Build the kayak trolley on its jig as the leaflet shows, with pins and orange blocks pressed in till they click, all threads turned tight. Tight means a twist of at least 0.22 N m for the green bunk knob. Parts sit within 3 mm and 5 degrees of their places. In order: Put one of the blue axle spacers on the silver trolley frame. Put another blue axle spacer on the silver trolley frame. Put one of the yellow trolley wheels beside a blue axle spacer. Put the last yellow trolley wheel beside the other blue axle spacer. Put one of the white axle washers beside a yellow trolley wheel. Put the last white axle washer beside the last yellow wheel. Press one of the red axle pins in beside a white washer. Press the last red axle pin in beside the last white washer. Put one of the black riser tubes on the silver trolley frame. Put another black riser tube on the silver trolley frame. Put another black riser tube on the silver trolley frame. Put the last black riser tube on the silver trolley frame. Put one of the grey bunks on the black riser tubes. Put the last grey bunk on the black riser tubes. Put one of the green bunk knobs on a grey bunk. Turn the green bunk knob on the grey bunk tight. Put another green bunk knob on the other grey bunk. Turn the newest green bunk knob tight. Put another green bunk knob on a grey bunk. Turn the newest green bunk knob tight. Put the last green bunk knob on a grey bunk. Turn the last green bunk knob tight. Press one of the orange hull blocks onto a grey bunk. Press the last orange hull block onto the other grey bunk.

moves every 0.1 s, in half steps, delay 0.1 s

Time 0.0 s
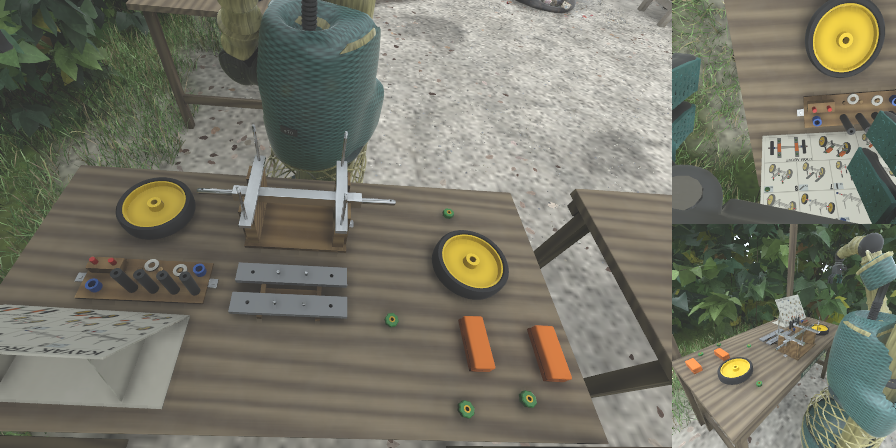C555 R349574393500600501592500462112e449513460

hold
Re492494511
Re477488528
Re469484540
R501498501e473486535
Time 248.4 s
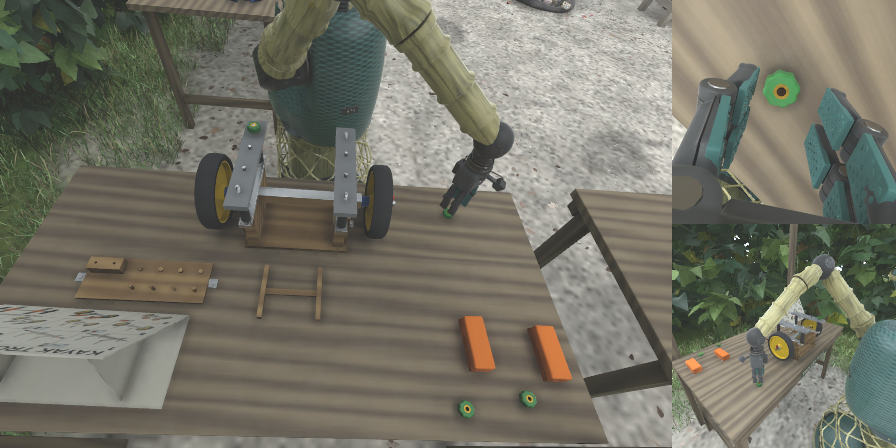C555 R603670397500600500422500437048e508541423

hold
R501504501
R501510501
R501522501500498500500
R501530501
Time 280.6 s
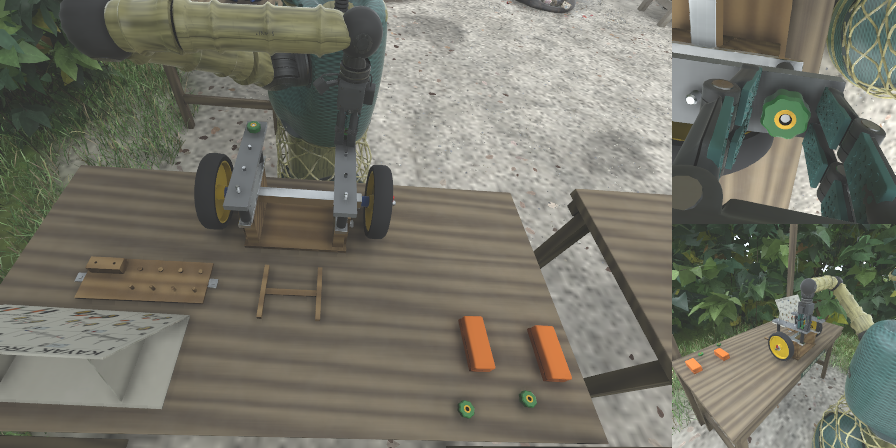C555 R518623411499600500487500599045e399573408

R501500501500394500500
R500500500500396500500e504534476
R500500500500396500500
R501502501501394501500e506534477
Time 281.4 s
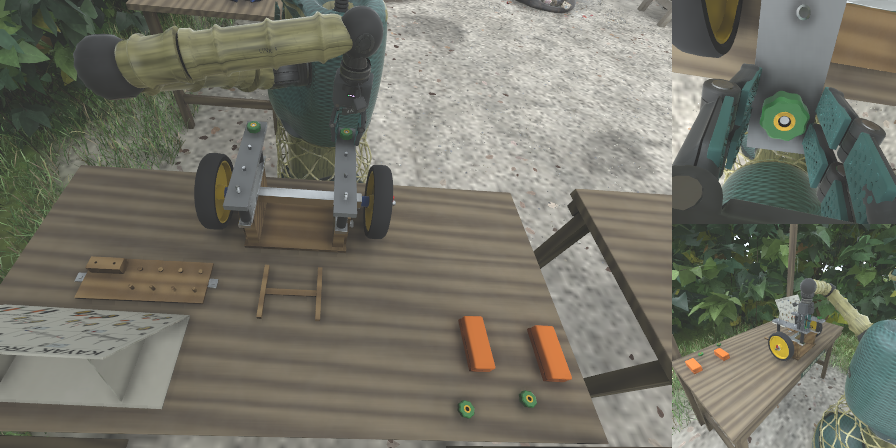C555 R518623411500600499401500485045e401587399

R501500501501398501500
R501500501501412501500
R501500501500436500478e507522487
R500500500500488500500
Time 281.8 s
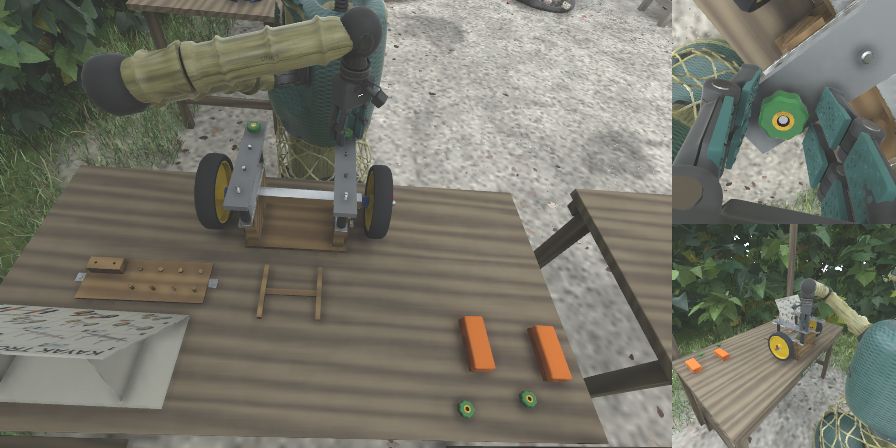C555 R518623411500600500430500429044e402593395

R500500500500540500500
R500500500500578500500e492478514
R500500500500598500500
R500500500499606501500e493468518
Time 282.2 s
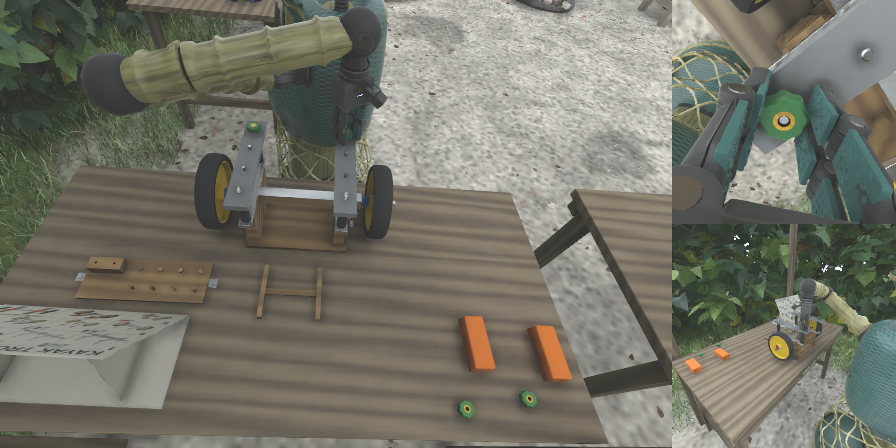C555 R518623411500600500405500470031e401588398

R500500500499606501500
R503500500499604501500e494470517
R503500500499604501500
R503500500499606501500e496466518
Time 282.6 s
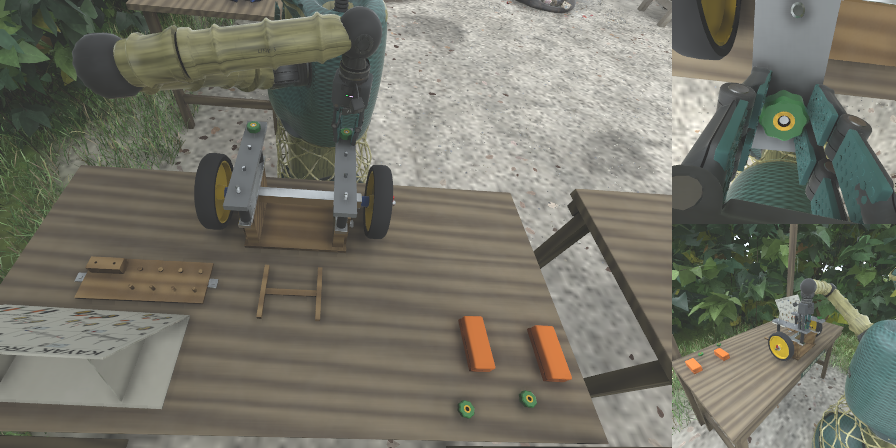C555 R518623411500600500408500538031e399582402

R501500501499606501500
R503500500499606501500e497466520
R503500500499604501500
R503500500499604501500e501466521
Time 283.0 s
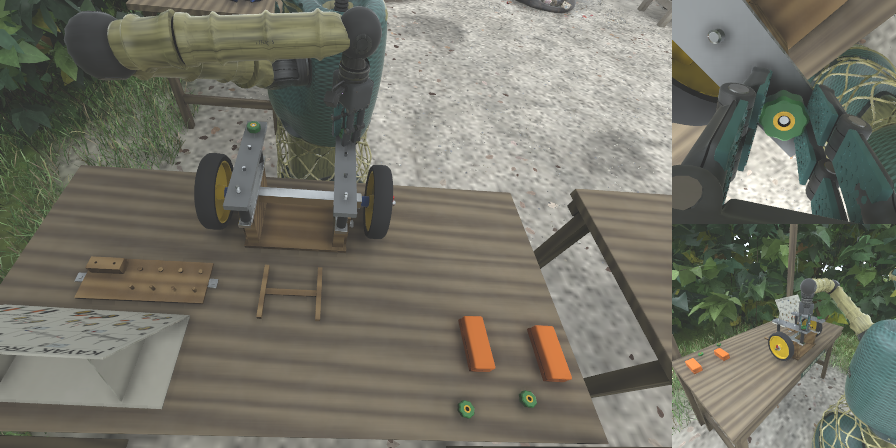C555 R518623411500600500463500593031e398575407

R503500500499606501500
R503500500499606501500e503464523
R503500500499608501500
R503500500499610501500e504462527
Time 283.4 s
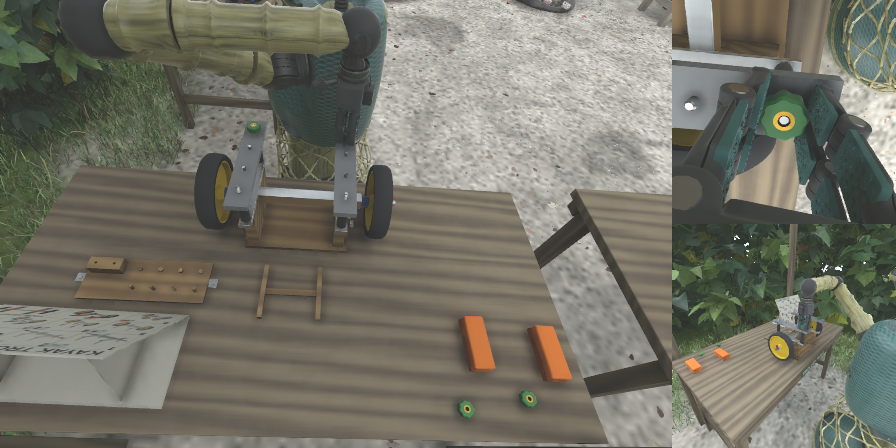C555 R518623411500600500541500591031e398567412

R503500500499610501500
R503500500499610501500e504458530
R503500500499612501500
R503500500499612501500e509454534
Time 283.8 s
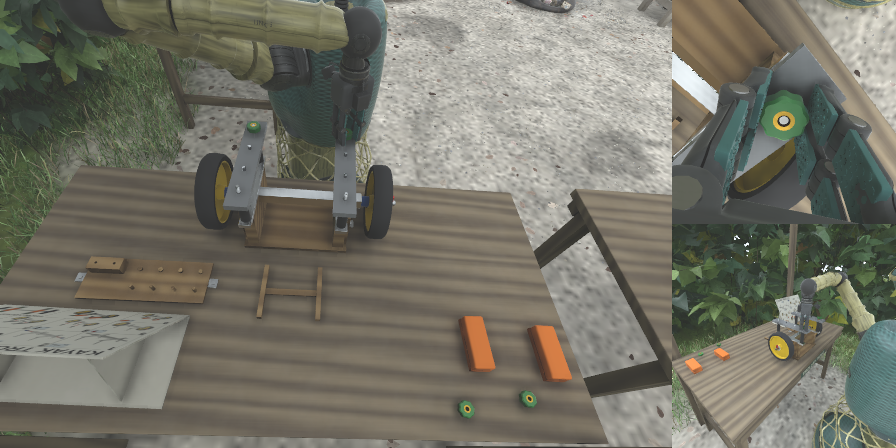C555 R518623411500600500598500521031e398559419

R503500500499610501500
R503500500500610503500e511452540
R503500500500610503500
R503500500500602503500e516452541
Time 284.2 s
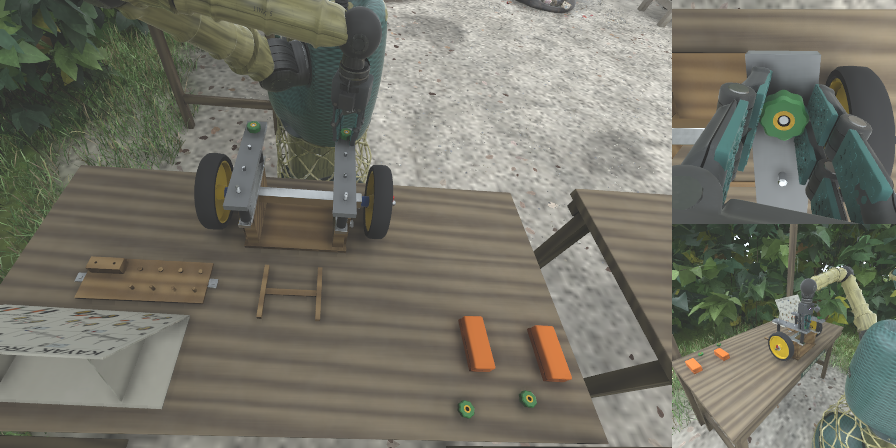C555 R518623411500600500587500451031e400549428

R503500500500584503500
R501500499500558503500
R503500500500530503500
hold
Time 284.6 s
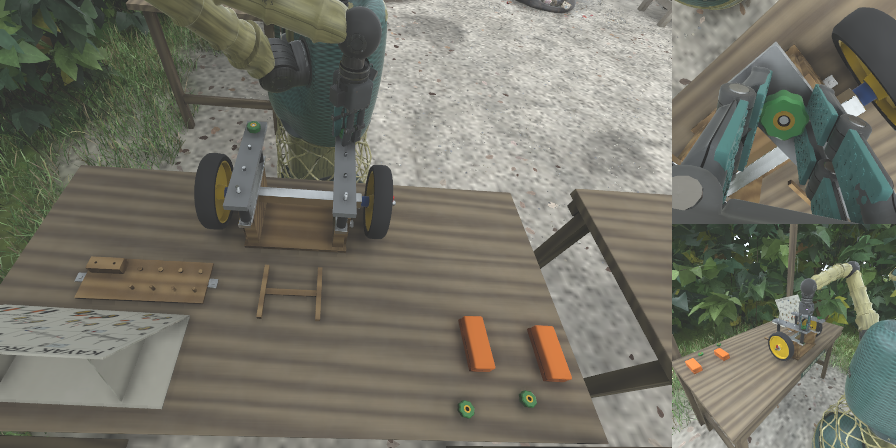C555 R518623411500600500551500414030e402542434

hold
R503500500501502501517
Re500502494
hold
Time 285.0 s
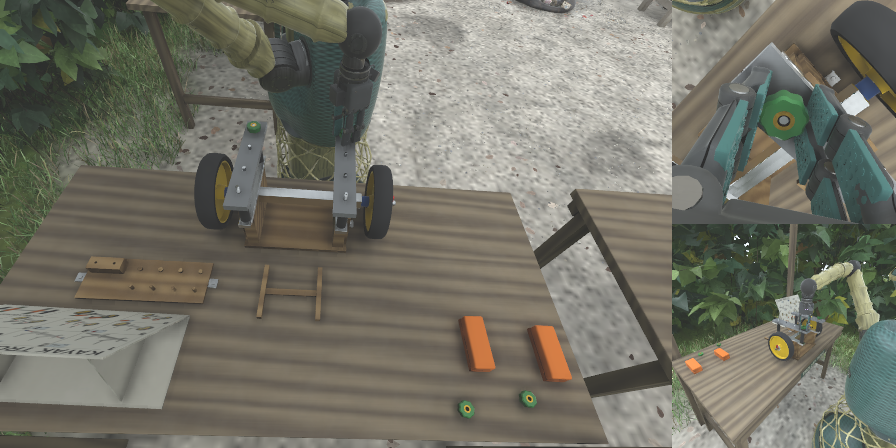C555 R518623411500600500549500413042e402543433

hold
hold
R500500500
hold
hold
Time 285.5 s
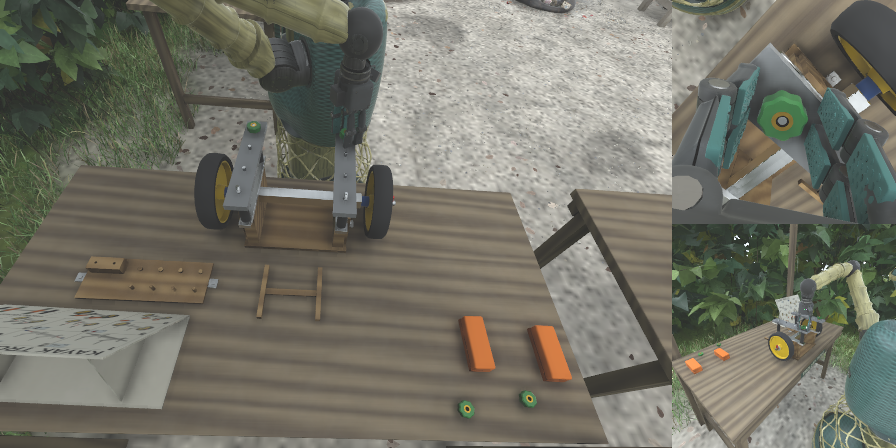C555 R518623411499600500549501413048e403543433

R501494501
R500490500
R500482500
R499474499
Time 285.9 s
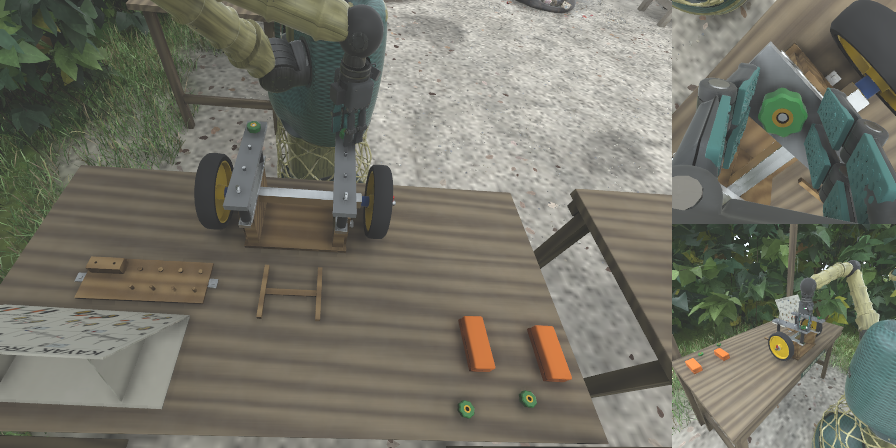C555 R518621411499600501549501413048e402542434

R492470489e489506503
R483472475e475530483
R467478453e463548472
R455484435e459548479
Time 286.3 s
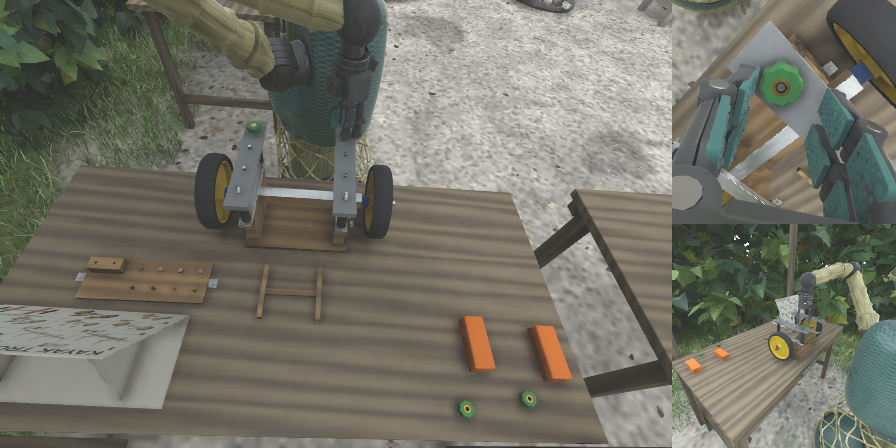C555 R514615405500600500549501413048e397548432

R441488418e455544489
R432492404e456544493
R426494395e459546493
R424496393e465542493
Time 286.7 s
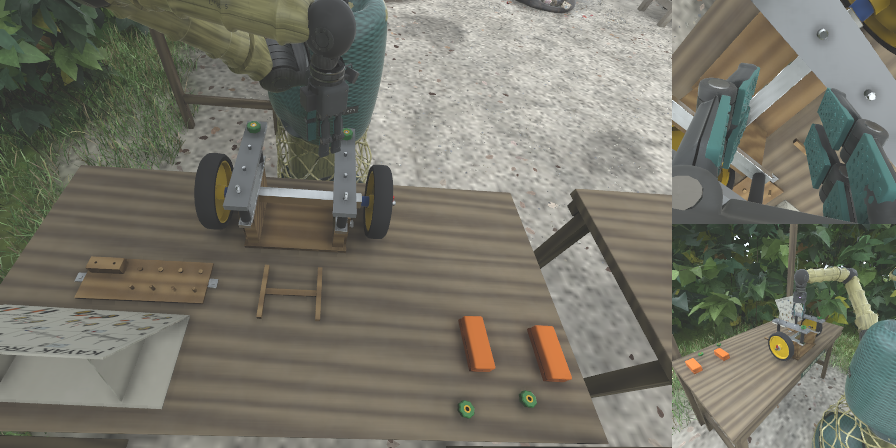C555 R497613382500600501549501413048e388558429

R424494393e472536492
R424494393e477532492
R425494391e484530490
R426494393e492524489
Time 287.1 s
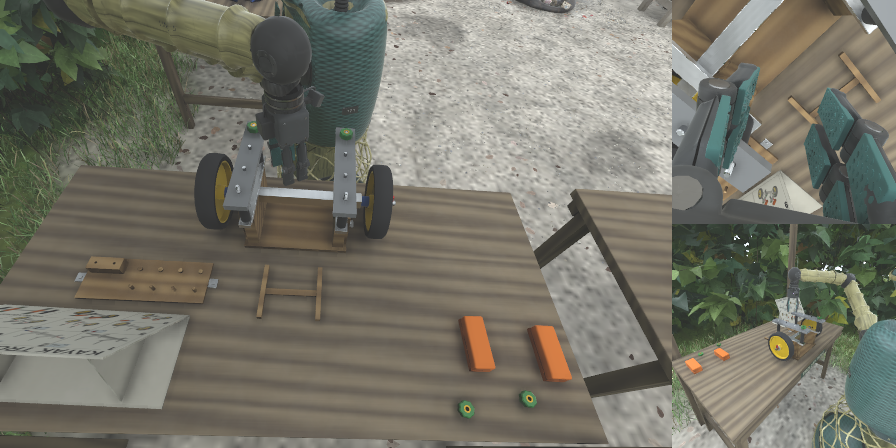C555 R482612362500600501549501413048e382566427

R431494400e496518487
R439496414e501512487
R456496436e503508492
R473498462
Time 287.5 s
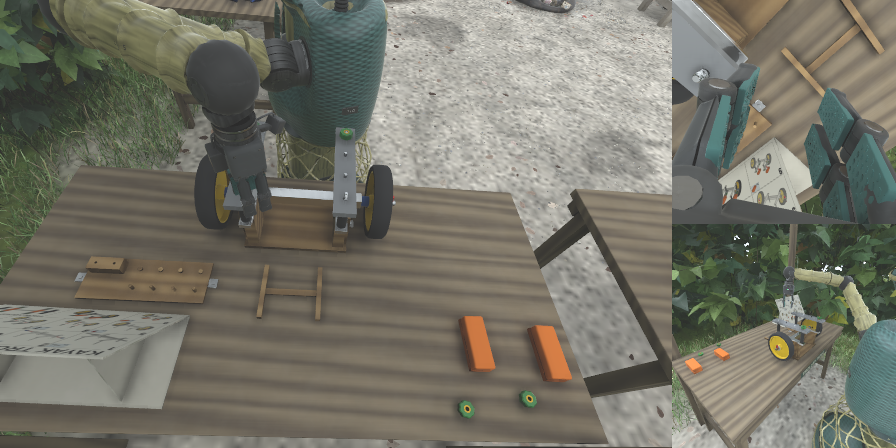C555 R468611344500600502548501413048e382569425

R489498483
hold
hold
hold
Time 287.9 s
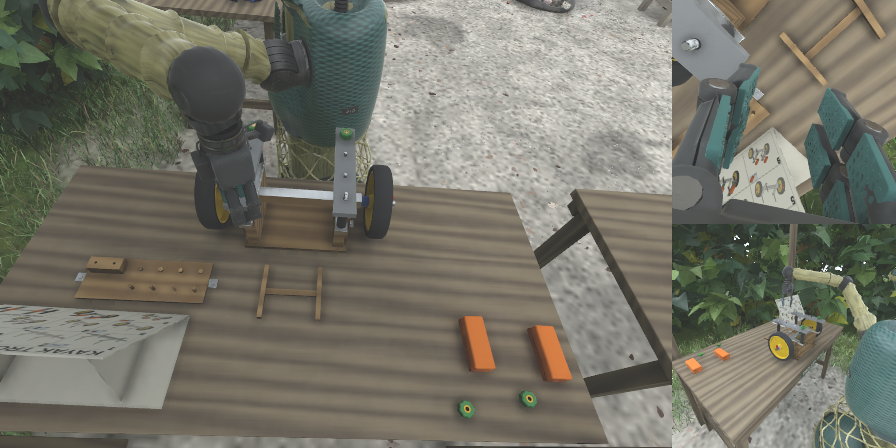C555 R466611341499600501549501413048e382569425

B500500501
B500500507
B500500519
R506498500 B500500533
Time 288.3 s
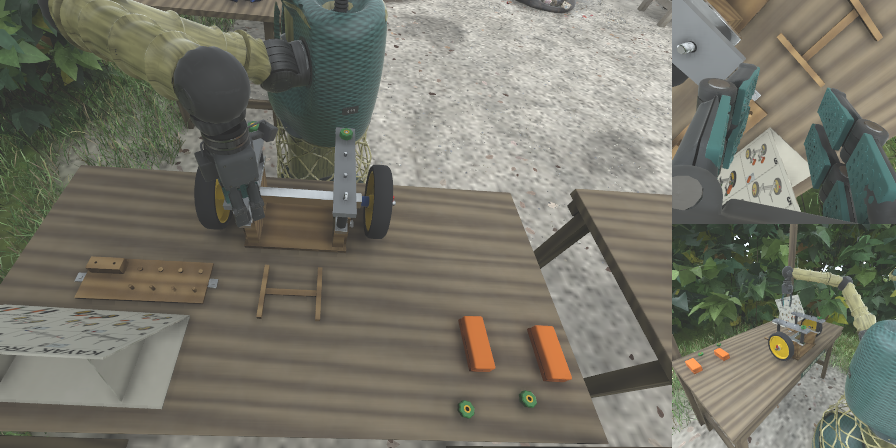C555 R474611340499600500552501415048e385569421

B500500545
R506500500 B500500555
B500500563
B500500570
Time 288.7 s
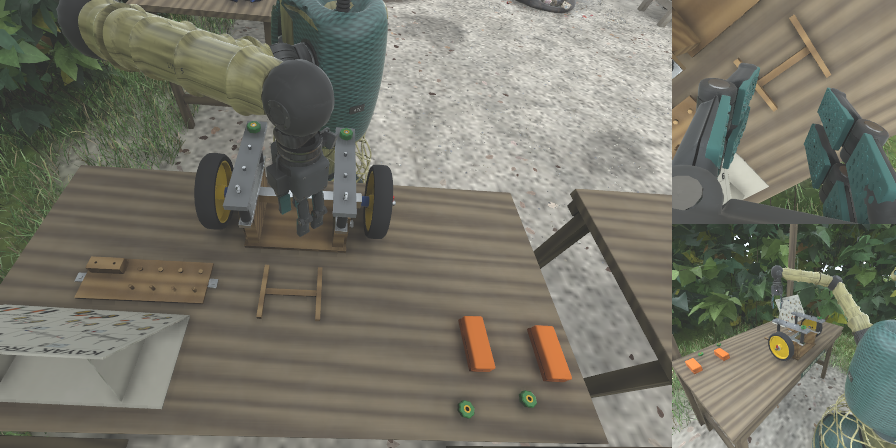C555 R504611337499600500564501423048e406569403

R504498501 B500500574
B500500575
B500500573
B500500568
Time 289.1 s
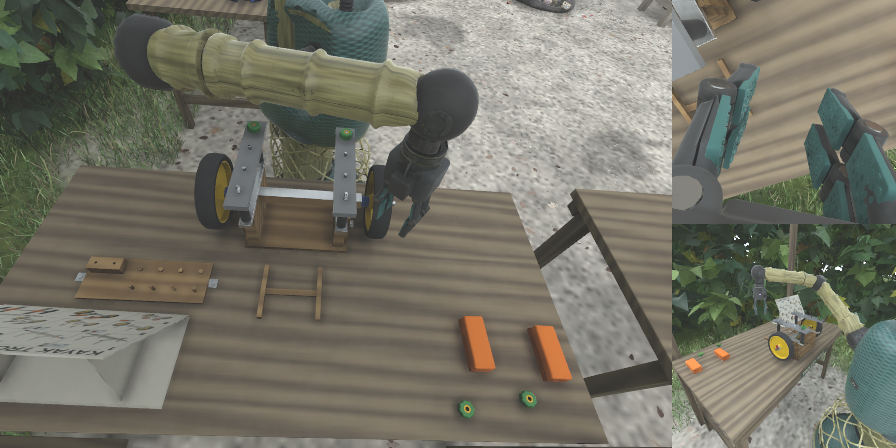C555 R555611342499600500581501441048e439569383

B500500561
B500500553
R499498501 B500500542
R497498500 B500500529
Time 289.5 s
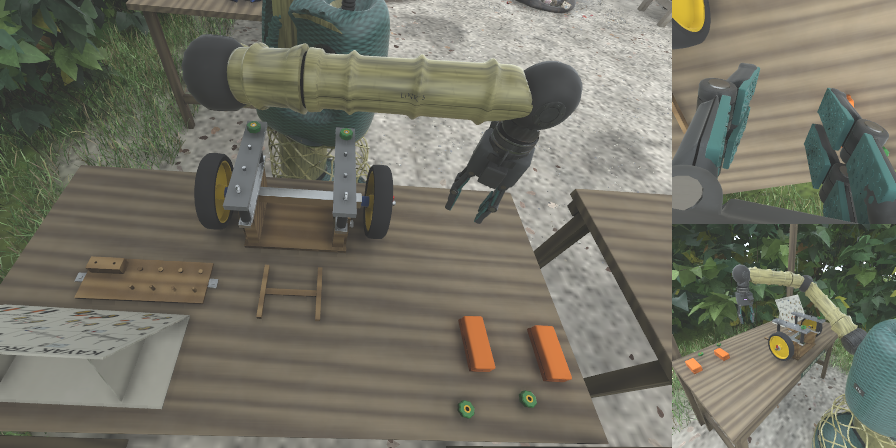C555 R583611351498600500589501454048e465569374

B500500516
R494500500
hold
hold
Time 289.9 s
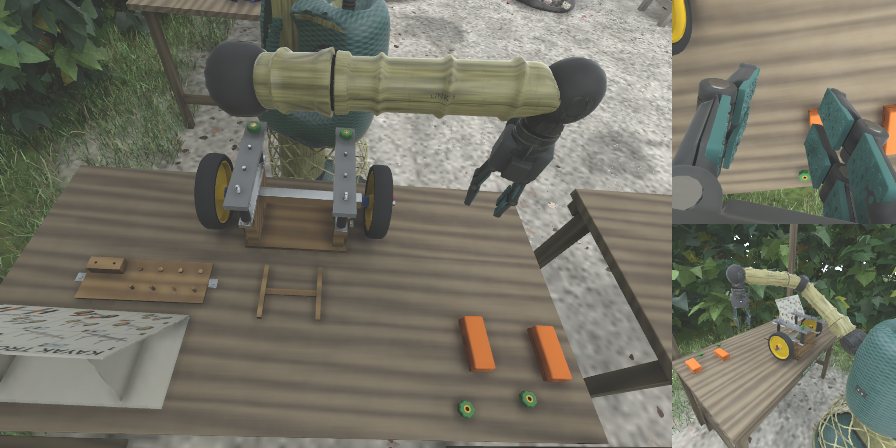C555 R585611352499600500590501456048e469569372

hold
hold
hold
R500504492500506500500
R500512477500516500500
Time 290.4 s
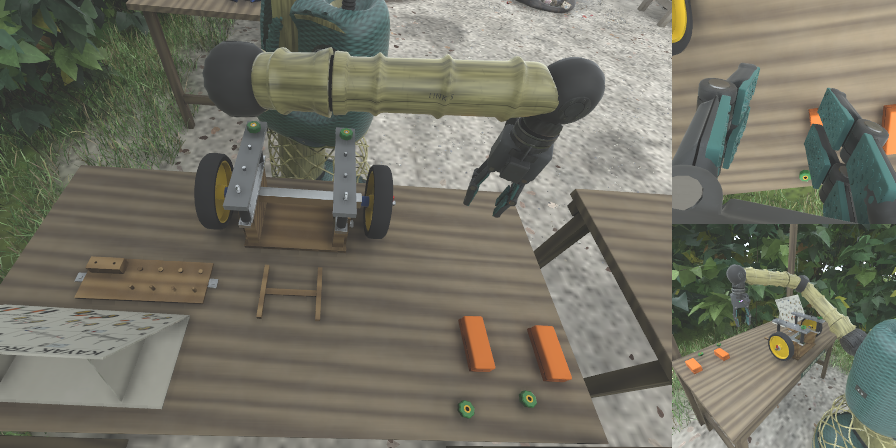C555 R585611351499600500589501455048e469569372

R501524456500530500500
R501536436500544500500
R501544419500554500500e513512490
R501550411497560500500e518516487
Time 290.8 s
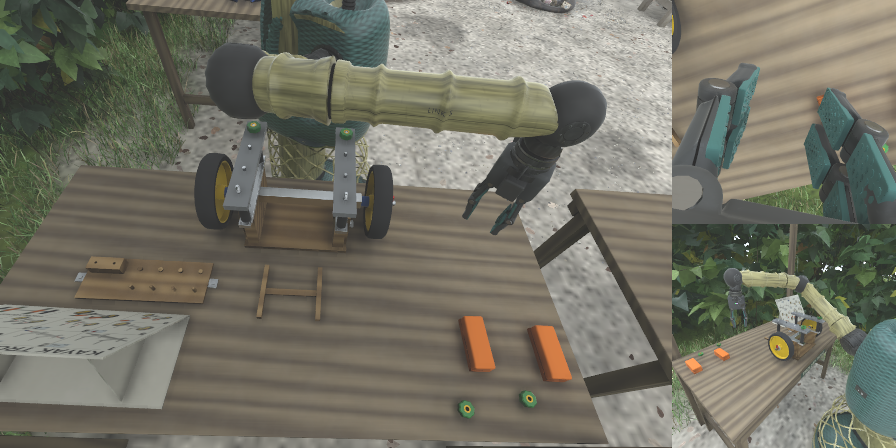C555 R585617340499600501574501433048e471571371

R500554404497566500500e523514489
R500554401497568500500e530512490
R501556397497570500500e535512490
R501558394497572500500e541514487
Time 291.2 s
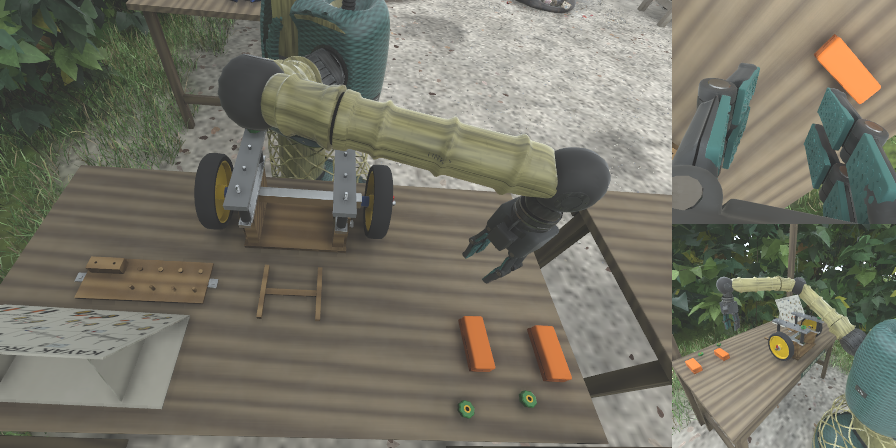C555 R585629319499600501534501406048e478574369

R501560391497572500500e549516487
R501560391497574500500e555520487
R501560391497574500500e562526486
R503556395496572499500e565530486
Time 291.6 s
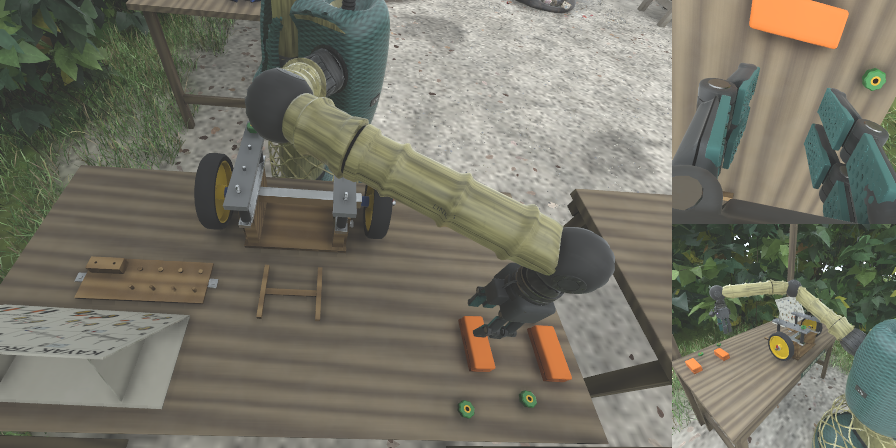C555 R584642295498600501479501402048e490578365

R501548417496558499500e557528489
R501540439497542500500e557508500
R501532451497534500500e574480517
R503532452497534500500e595470527
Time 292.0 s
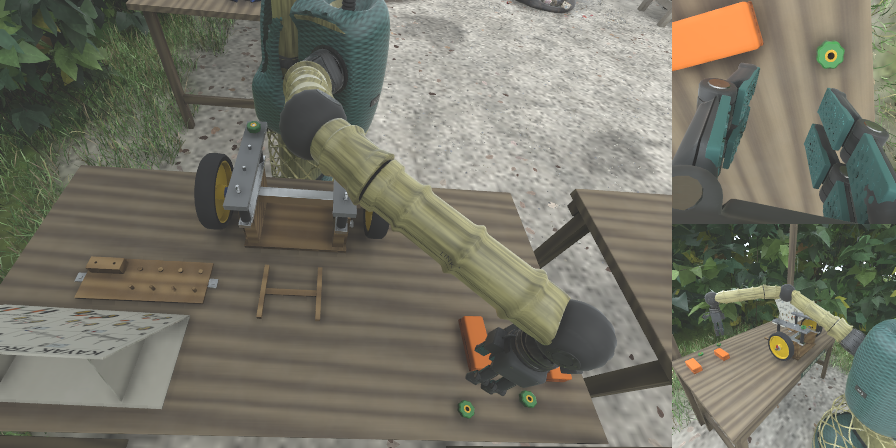C555 R584653278499600501443500418048e505580365

R503538449497536500500e605486525
R503542455497532500500e593508517
R500544466497522500500e566518510
R499540482497512500500e542514506
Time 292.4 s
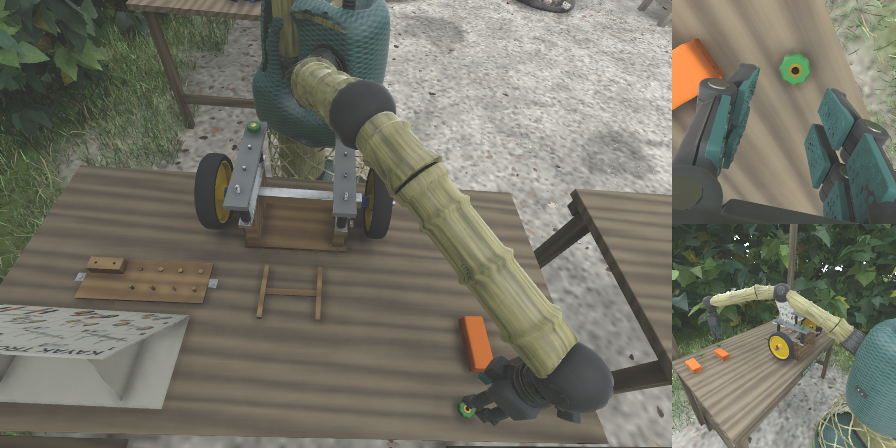C555 R584662268499600501424500435048e524581368

R500532494e527508504
R504524501
R503518503500500500500
hold
